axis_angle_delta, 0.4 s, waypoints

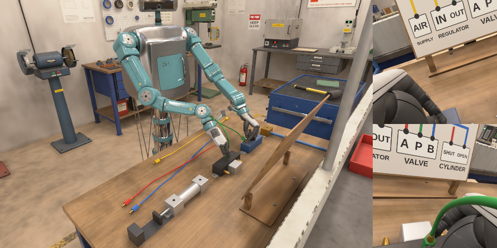R 630 -158 72, 26 29 -92, 77 -64 2, 2, tips 15 35 124, 17 59 126, 7 45 62. L 630 37 62, 9 -38 -92, -98 -20 -1, 0, tips 8 -48 121, 18 -45 123, 7 -44 70. Base. Camera 1094 -918 653, -62 66 -44, 74 68 -2

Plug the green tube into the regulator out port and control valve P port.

right position: -0.1 -0.2 0.7; rotation: -0.54 0.84 -0.06 0.1; gripper: 0.0; thumb: 0.0 0.9 -0.3; index: 0.1 -1.1 -0.4; middle: 0.0 0.0 0.1
left position: 0.0 0.0 0.8; rotation: 0.09 0.99 -0.13 0.1; thumb: 0.6 0.4 0.1; index: 0.0 -0.5 0.2; middle: 0.0 0.0 -0.3
base: 0.0 0.0 0.0
